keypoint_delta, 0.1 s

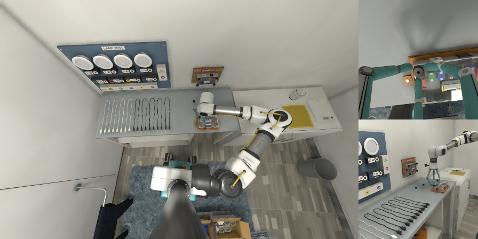R 164 986 381, 0 100 0, 82 0 -58, 25, tips 0 -19 199, 16 9 200, -17 10 199. Base. Camera 1042, 0 94 34, 100 0 0

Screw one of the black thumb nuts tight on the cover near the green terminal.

R500500500505500496496500503t500504500i495497500m504498500
